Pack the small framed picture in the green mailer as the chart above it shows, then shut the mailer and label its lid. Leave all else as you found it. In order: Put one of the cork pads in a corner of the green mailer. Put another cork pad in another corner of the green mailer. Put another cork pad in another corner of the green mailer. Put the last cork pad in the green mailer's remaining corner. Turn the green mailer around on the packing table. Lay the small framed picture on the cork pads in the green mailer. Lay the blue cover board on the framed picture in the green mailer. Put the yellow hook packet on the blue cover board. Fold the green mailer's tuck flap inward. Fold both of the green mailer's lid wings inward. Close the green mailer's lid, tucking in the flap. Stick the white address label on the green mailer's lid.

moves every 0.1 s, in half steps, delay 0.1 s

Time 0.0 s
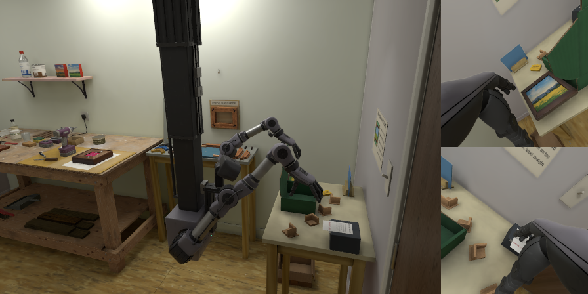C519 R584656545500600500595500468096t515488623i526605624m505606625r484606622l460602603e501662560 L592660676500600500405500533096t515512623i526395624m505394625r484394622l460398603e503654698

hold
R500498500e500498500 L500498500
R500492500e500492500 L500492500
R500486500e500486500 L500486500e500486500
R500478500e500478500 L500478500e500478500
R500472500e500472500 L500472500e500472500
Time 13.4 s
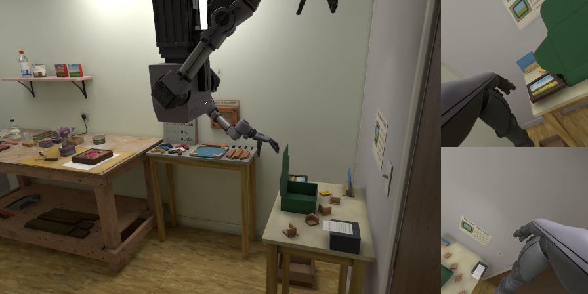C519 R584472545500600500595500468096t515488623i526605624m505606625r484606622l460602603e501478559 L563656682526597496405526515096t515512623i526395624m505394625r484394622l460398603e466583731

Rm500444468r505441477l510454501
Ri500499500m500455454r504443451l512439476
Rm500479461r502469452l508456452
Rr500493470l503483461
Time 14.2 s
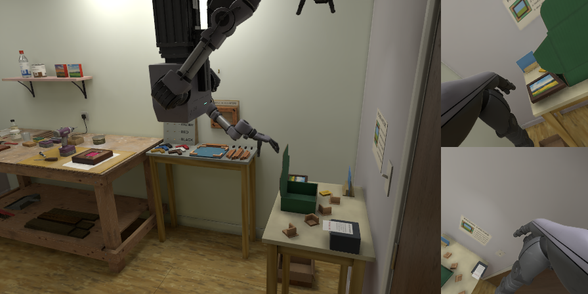C519 R584472545500600500595500468072t515488623i526605624m505543575r489540568l473537562e501478559 L563656682526597496405526515096t515512623i526395624m505394625r484394622l460398603e466583731

R504498498t500509501i499488500e535532488
R506500495498498498500t500510501i499490500e531530489
R509504491495496494500t500510500i499490500e533536488
R512516485495496492500t500510500i499490500e556568482
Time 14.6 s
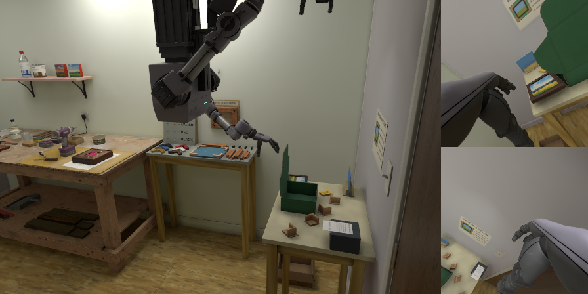C519 R585471545501600499595499468055t515497624i525591625m505543575r489540566l473538560e507483558 L563656682526597496405526515096t515512623i526395624m505394625r484394622l460398603e466583730

R516532478495494490500t500511500i499490500
R521548470493492487500t500511500i499490500
R524562463490492483500t500510500i499489500
R528574457490492479500t500509500i500495500
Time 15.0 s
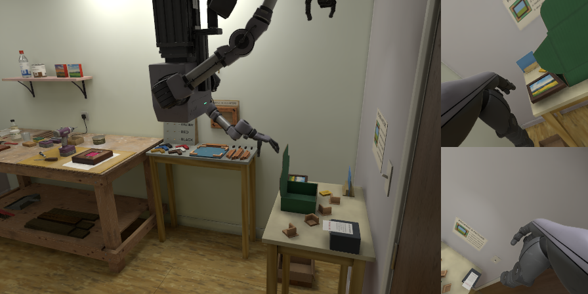C519 R588478540509599495596490473035t515510625i523578626m505543575r489540566l473538560e520500554 L563656682526597496405526515096t515512623i526395624m505394625r484394622l460398603e466583730

R529582455489490477500t500508500i500496500
R531588452489490477500t500499500i500496500m500500499
R527588455491490477500t501512498i499483496m500500498r500500498l500500498
R525592453496492478500t500501500i500499500m500500499r500499500l500499500
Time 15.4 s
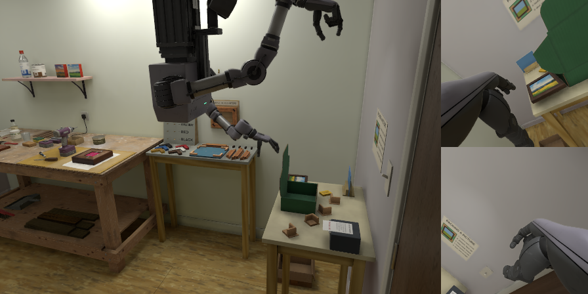C519 R595494530526596489594472481022t515519625i523570626m505543575r489540566l473538560e529527551 L563656682526597496405526515096t515512623i526395624m505394625r484394622l460398603e466583730

R519596456500494478500t500502500i501505501m500500501r500500501l500500501
R514600458502494480500m500500501r500500501l500500501
R506600461504494481500
R496598462506496485500
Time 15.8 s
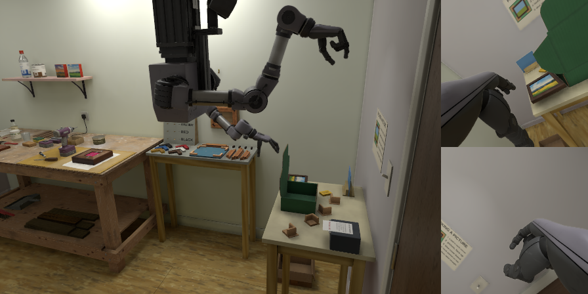C519 R600515521542590489589457486019t515522624i522569626m505543574r489540566l473537560e529553548 L563656682526597496405526515096t515512623i526395624m505394625r484394622l460398603e466583731

R482598462507494491500
R464592462500486498500
R450586467492478505500
R440584482491474507500
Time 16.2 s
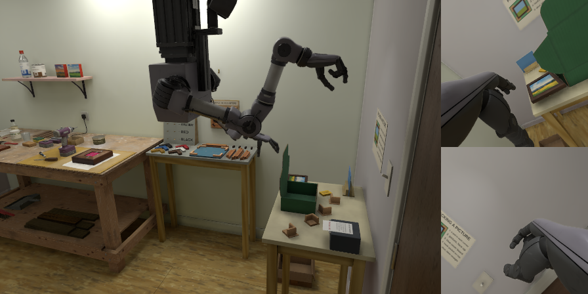C519 R597535513549587494587451490019t515522624i523570626m505543574r489540566l473537560e523575541 L563656682526597496405526515096t515512623i526395624m505394625r484394622l460398603e466583731

R435580497493472507500
R435580509497472506500
R435582515498474504500
R438580519500474504500
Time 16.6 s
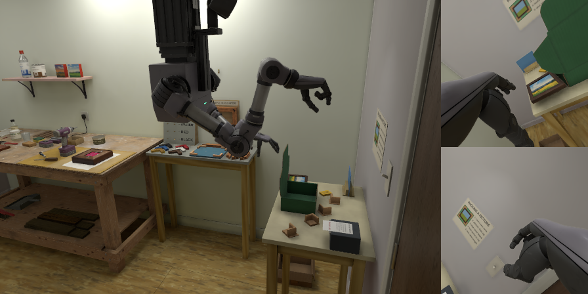C519 R583553512546589498588455510019t515522624i523570626m505543574r489540566l473537560e512592532 L563656682526597496405526515096t515512623i526395624m505394625r484394622l460398603e466583731

R438584523503474506500
R438582525505476506500
R438582525506476503500
R442578524506476503500
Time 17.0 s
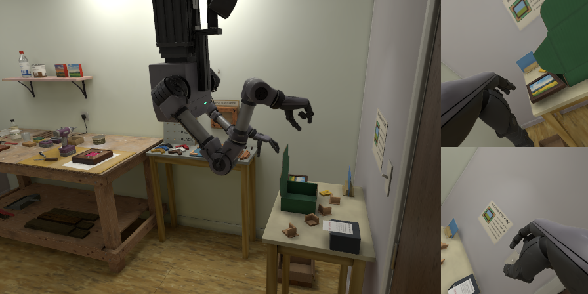C519 R570570517543590507586457526019t515522624i523570626m505543574r489540566l473537560e494607525 L563656682526597496405526515096t515512623i526395624m505394625r484394622l460398603e466583731

R448572522507478505500 L500502500
R454564521506482503500
R467548514504486504500
R483524508
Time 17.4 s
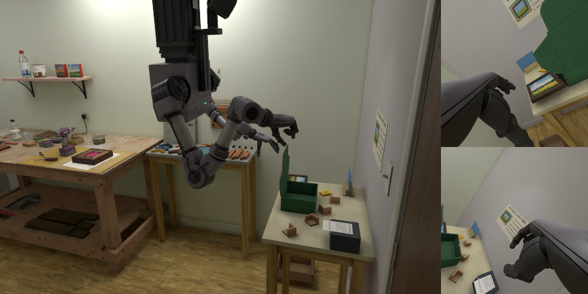C519 R558585522539590516582457537019t515522624i523570626m505543574r489540566l473537560e472616516 L563656682526597496405526515096t515512623i526395624m505394625r484394622l460398603e466583730

hold
R502500500
hold
B500500501
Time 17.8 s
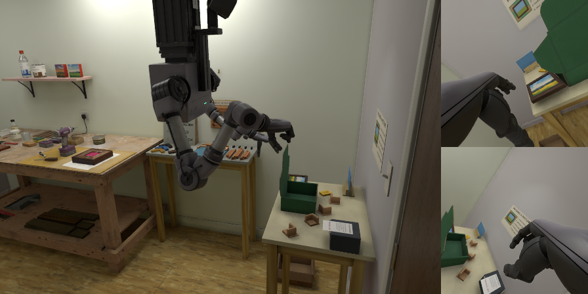C519 R556588523538591518582458540019t515522624i523570626m505543574r489540566l473537560e467616515 L563656682526597496405526515096t515512623i526395624m505394625r484394622l460398603e466583730

R500500500 B501498507
B501495515
B502491524
B503488534
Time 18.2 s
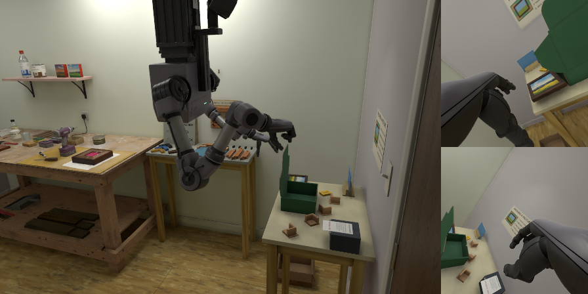C519 R557588524537591519581458541019t515522624i523570626m505543574r489540566l473537560e469616514 L561656684526597496404526513096t515512623i526395624m505394625r484394622l460398603e463583730

B504485543
B505483550
B505481558
B506479565
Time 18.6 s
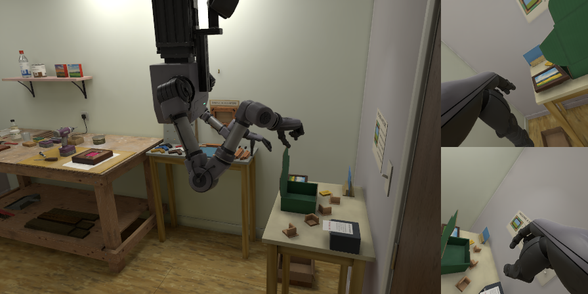C519 R566589531535591523575458551019t515522624i523570626m505543574r489540566l473537560e480616511 L551656690526597499403526502096t515512623i526395624m505394625r484394622l460398603e449583724

B507477569
B508475573
B508474576
B508473581
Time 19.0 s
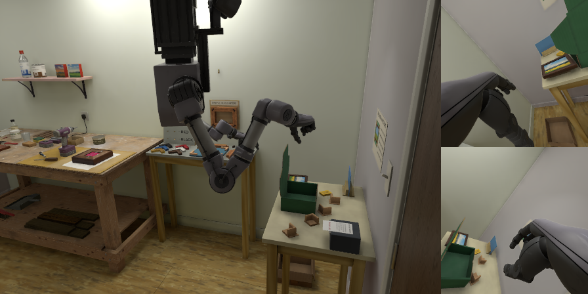C519 R579589546529591530564458565019t515522624i523570626m505543574r489540566l473537560e499616508 L532656698526597505405526482096t515512623i526395624m505394625r484394622l460398603e425583711

B508473582
B509473583
B509472585
B508473581
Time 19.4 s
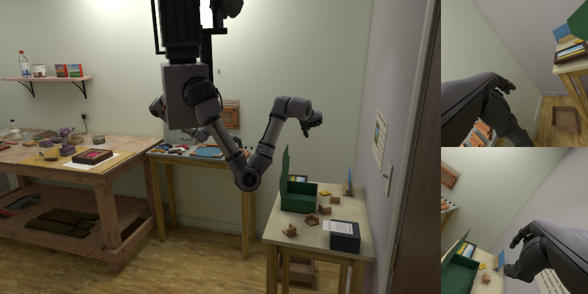C519 R590589566521591536546458578019t515522624i523570626m505543574r489540566l473537560e522616510 L507656702524597511412526459096t515512623i526395624m505394625r484394622l460398603e400583689

B508473580
B508474576
B508476573
B507478568
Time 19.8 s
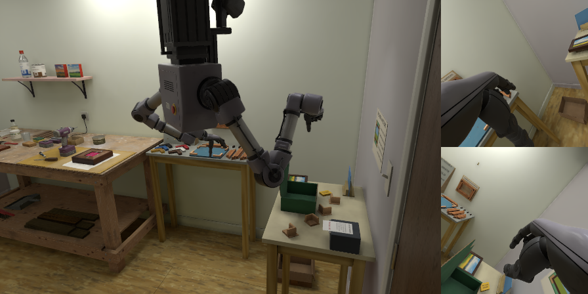C519 R596589587512591540526458587019t515522624i523570626m505543574r489540566l473537560e542616517 L484656701521597516424526440096t515512623i526395624m505394625r484394622l460398603e383583662

B506480560
B505482554
B504484547
B503487538
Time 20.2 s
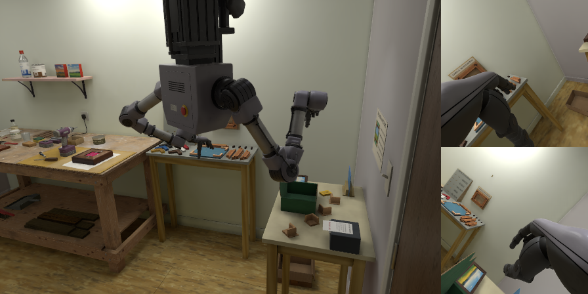C519 R597588605505591541510458590019t515522624i523570626m505543574r489540566l473537560e557616526 L466656695517597519437526427096t515512623i526395624m505394625r484394622l460398603e373583639

B502490529
B502493520
B501496512
hold
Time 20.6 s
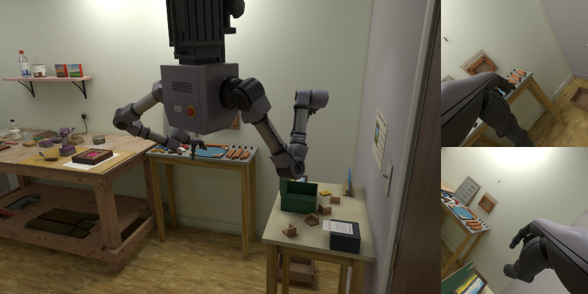C519 R596588614501591542501458591019t515522624i523570626m505543574r489540566l473537560e564616531 L457656692515597521444526421096t515512623i526395624m505394625r484394622l460398603e371583627

hold
hold
hold
hold
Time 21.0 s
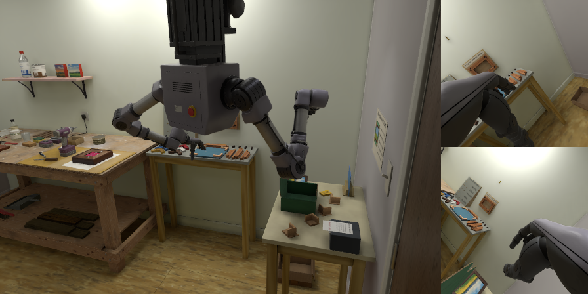C519 R596588615500591542501458591019t515522624i523570626m505543574r489540566l473537560e564616532 L456656691515597521444526421096t515512623i526395624m505394625r484394622l460398603e370583626

R512520497496504500500
R523542493490508499500
R535562492486514500500
R543576489484516500500
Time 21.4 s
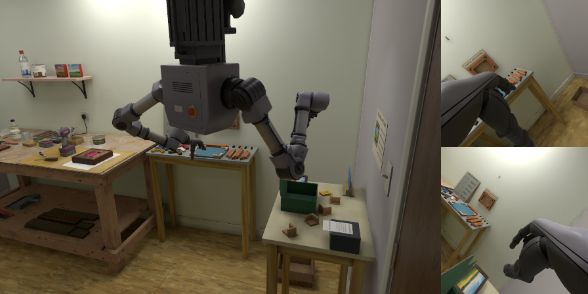C519 R599594614502593538504462592019t515522624i523570626m505543574r489540566l473537560e563617531 L456656691515597521444526421096t515512623i526395624m505394625r484394622l460398603e370583626

R547584487482518500500
R551590486480520500500
R551590488480520500500
R551586488480518500500
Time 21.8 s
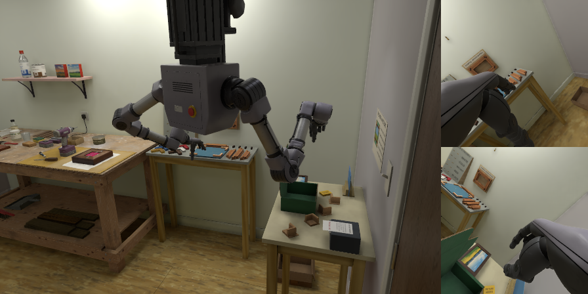C519 R610613611505597525517475595019t515522624i523570626m505543574r489540566l473537560e558620531 L456656691515597521444526421096t515512623i526395624m505394625r484394622l460398603e370583626

R551588488480520502500
R551588488482520502500
R551590488480520502500
R553588488480520502500
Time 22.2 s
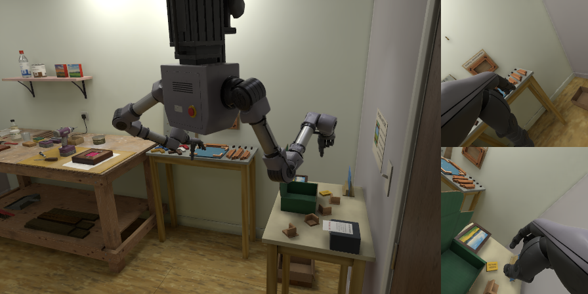C519 R620632607505599510530489595019t515522624i523570626m505543574r489540566l473537560e555621534 L456656691515597521444526421096t515512623i526395624m505394625r484394622l460398603e370583626

R553588488482520504500
R553588488482518504500
R551586488482518504500
R551586490482518504500
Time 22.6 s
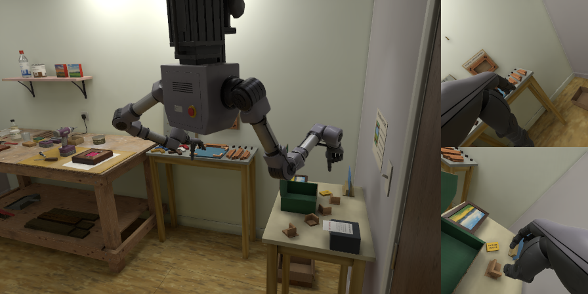C519 R631651604502600496543503590019t515522624i523570626m505543574r489540566l473537560e557620538 L456656691515597521444526421096t515512623i526395624m505394625r484394622l460398603e370583626

R547582491485518506500
R539576492487516505500
R528566495490510503500
R518556496494506501500
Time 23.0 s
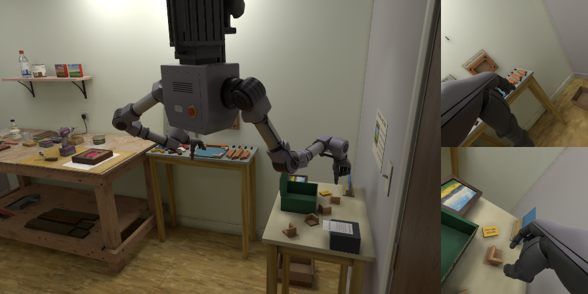C519 R640668601496599485553515583019t515522624i523570626m505543574r489540566l473537560e562616545 L456656691515597521444526421096t515512623i526395624m505394625r484394622l460398603e370583626

R510532499
hold
hold
hold
R500516500
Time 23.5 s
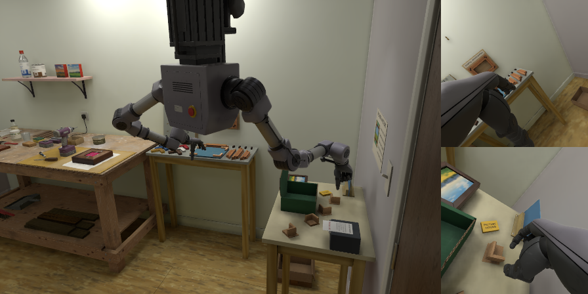C519 R642674601495598483554517582019t515522624i523570626m505543574r489540566l473537560e564614548 L456656691515597521444526421096t515512623i526395624m505394625r484394622l460398603e370583626

R500532502
R500546502
R500552502
R500554500
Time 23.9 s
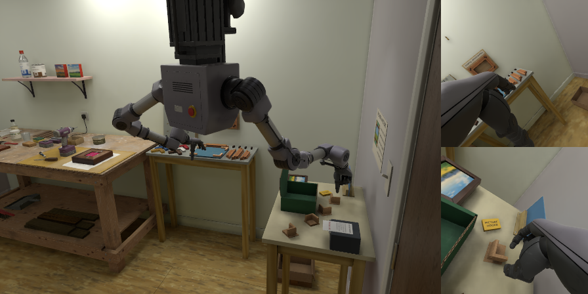C519 R642680601495598483554517582019t515522624i523570626m505543574r489540566l473537560e564613549 L456656691515597521444526421096t515512623i526395624m505394625r484394622l460398603e370583626

R500548500
R500536500
R500524500
R500512500
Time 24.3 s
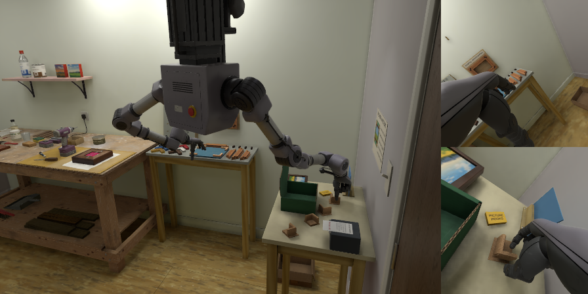C519 R642690601495598483554517582019t515522624i523570626m505543574r489540566l473537560e566611553 L456656691515597521444526421096t515512623i526395624m505394625r484394622l460398603e370583626

hold
hold
Rt500502500i500498500
Rt500505500i500495500
Rt500505500i500494500
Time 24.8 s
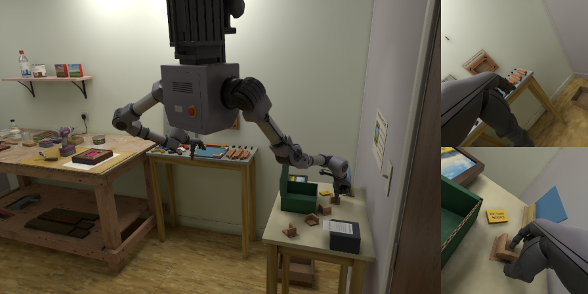C519 R642691601496598483554517582019t515523624i523570626m505543574r489540566l473537560e566611553 L456656691515597521444526421096t515512623i526395624m505394625r484394622l460398603e370583626

Rt500505500i500494500
Rt499504500i499494500
Rt499504500i499494500
Rt500504500i500494500
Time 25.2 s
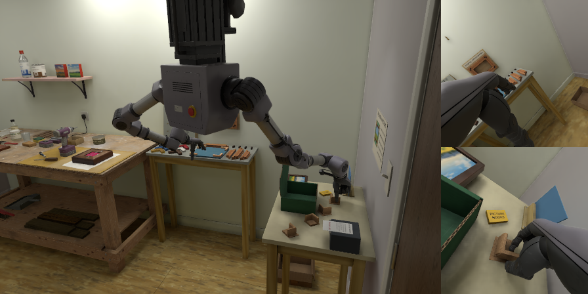C519 R642691601496598483554517582009t515529624i522562626m505543574r489540566l473537560e566611553 L456656691515597521444526421096t515512623i526395624m505394625r484394622l460398603e370583626

Rt500504500i499494500
Rt500504500i499494500
Ri499494500
Rt501504499i500495498r500500499
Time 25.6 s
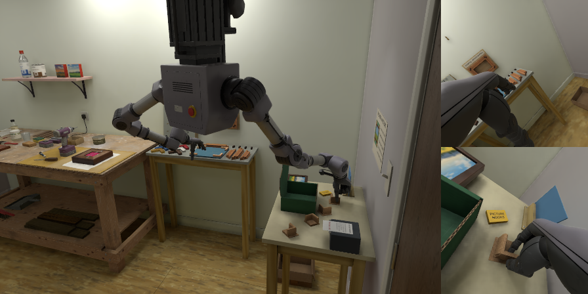C519 R642691601496598483554516582002t515533625i521556627m505543574r489540566l473537560e566611553 L456656691515597521444526421096t515512623i526395624m505394625r484394622l460398603e370583626

Rt501509497i499491496m500500497r500500497l500500498
Rt502513496i499489495
Ri499489495m500500497r500500497l500500497
Rt502513496i499488495m500500497r500500497
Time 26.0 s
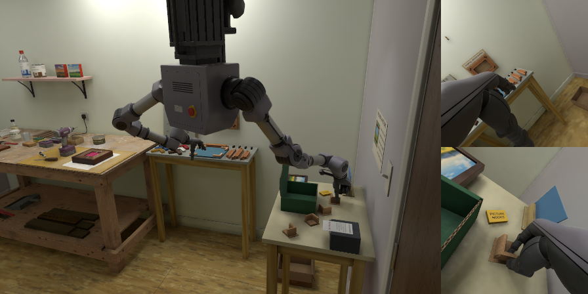C519 R642691601496598483554516582000t514534624i521554626m505543572r489540564l473537558e566611553 L456656691515597521444526421096t515512623i526395624m505394625r484394622l460398603e370583626

Rm500500497r500500497l500500498
Rm500500497r500500497l500500498
R500496500
R498478498498494500500m500500497r500501497l500500498
